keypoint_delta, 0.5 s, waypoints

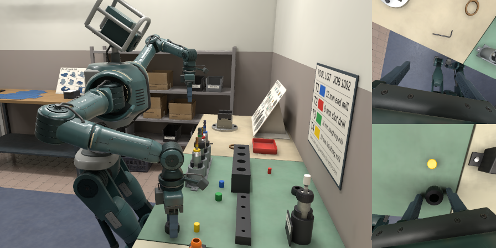R -38 497 718, 0 100 0, 16 0 -99, 58. L 17 282 1491, 0 100 0, 3 0 -100, 110. Base. Camera 512, 0 27 96, 100 0 0

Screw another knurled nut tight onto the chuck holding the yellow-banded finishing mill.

R500500500507500457493499543 L500500500 B500500500
